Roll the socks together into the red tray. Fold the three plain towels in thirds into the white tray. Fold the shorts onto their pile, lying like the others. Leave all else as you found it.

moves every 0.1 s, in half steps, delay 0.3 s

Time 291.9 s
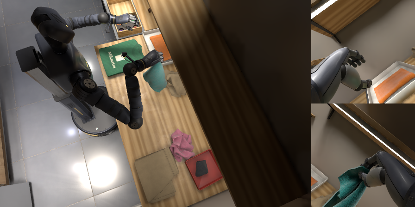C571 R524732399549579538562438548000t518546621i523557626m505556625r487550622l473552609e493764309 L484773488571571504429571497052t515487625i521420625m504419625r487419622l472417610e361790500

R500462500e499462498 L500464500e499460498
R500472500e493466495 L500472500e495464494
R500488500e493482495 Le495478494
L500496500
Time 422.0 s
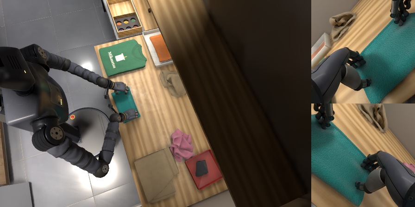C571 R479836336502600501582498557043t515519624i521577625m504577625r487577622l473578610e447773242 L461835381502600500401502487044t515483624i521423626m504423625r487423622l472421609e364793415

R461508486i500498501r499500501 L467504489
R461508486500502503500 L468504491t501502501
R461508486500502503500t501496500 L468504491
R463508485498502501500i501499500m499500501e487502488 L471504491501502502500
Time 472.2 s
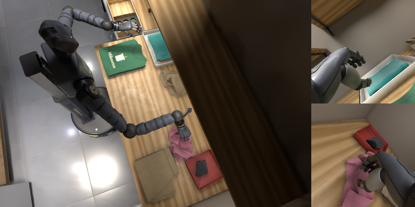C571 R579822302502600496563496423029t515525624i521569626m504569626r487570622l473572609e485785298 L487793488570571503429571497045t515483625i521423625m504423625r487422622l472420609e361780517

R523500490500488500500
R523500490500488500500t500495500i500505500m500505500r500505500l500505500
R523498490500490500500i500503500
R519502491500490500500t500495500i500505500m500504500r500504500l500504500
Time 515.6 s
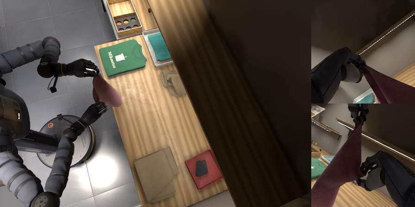C571 R444747326534573559555433550021t514527625i521563625m504564625r487564622l473567610e416696212 L443712357571569511431572490000t516453621i521443625m503444625r487448622l473446609e367737415

hold
hold
Rt500496499i500504500m500504500r500504500l500504500e500494503
R499500498
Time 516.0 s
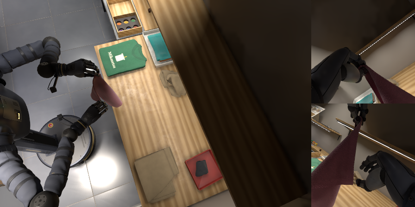C571 R444747326534573559555433550028t515525625i521569625m504569625r487569622l473571610e416695212 L443712357571569511431572490000t516453621i521443625m503444625r487448622l473446609e367737415

Re498490504
hold
R500500500t500496500i500504500m500504500r500504500l500504500
Re501492504
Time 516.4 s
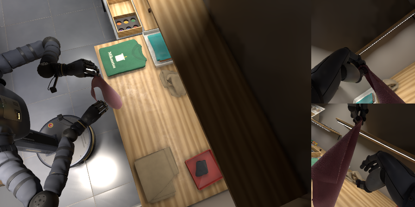C571 R444748326534573559555433550034t515523624i521572625m504572625r487572622l473575610e416694213 L443712357571569511431572490000t516453621i521443625m503444625r487448622l473446609e367737415

hold
hold
hold
hold
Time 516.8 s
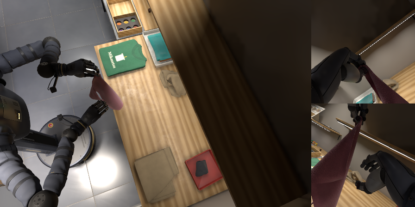C571 R444748326534573559555433550041t515519624i521575625m504576625r487576622l473578610e416692214 L443712357571569511431572490000t516453621i521443625m503444625r487448622l473446609e367737415

hold
hold
hold
hold
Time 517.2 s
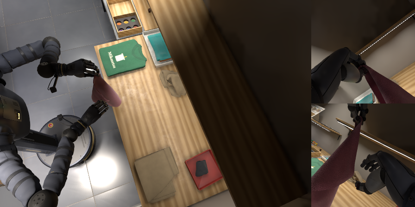C571 R444748326534573559555433550043t515518624i521576625m504577625r487577622l473579610e416692214 L443712357571569511431572490000t516453621i521443625m503444625r487448622l473446609e367737415

hold
hold
hold
hold
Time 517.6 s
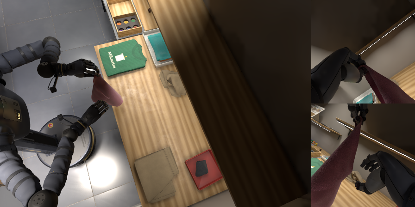C571 R444748326534573559555433550043t515518624i521576625m504577625r487577622l473579610e416692214 L443712357571569511431572490000t516453621i521443625m503444625r487448622l473446609e367737415

hold
hold
hold
hold
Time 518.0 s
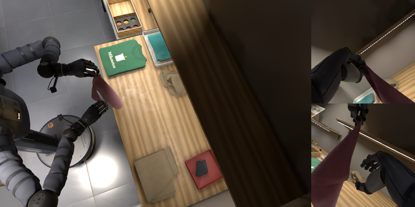C571 R444748326534573559555433550043t515518624i521576625m504577625r487577622l473579610e416692214 L443712357571569511431572490000t516453621i521443625m503444625r487448622l473446609e367737415

hold
hold
hold
hold
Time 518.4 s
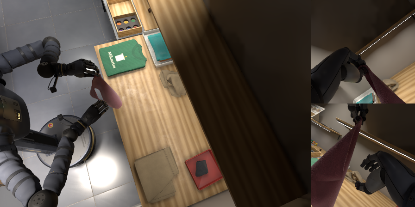C571 R444748326534573559555433550043t515518624i521576625m504577625r487577622l473579610e416692214 L443712357571569511431572490000t516453621i521443625m503444625r487448622l473446609e367737415

hold
hold
hold
hold
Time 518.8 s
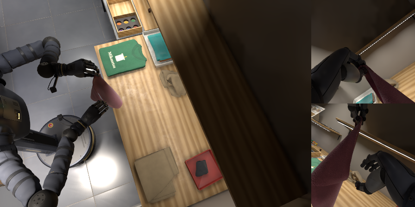C571 R444748326534573559555433550043t515518624i521576625m504577625r487577622l473579610e416692214 L443712357571569511431572490000t516453621i521443625m503444625r487448622l473446609e367737415

hold
hold
hold
hold
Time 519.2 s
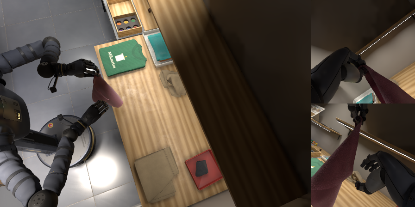C571 R444748326534573559555433550043t515518624i521576625m504577625r487577622l473579610e416692214 L443712357571569511431572490000t516453621i521443625m503444625r487448622l473446609e367737415

hold
hold
hold
hold
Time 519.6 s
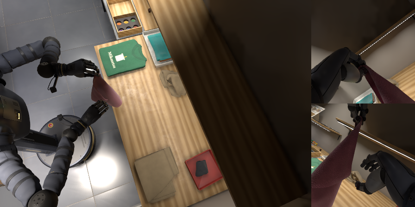C571 R444748326534573559555433550043t515518624i521576625m504577625r487577622l473579610e416692214 L443712357571569511431572490000t516453621i521443625m503444625r487448622l473446609e367737415

hold
hold
hold
hold
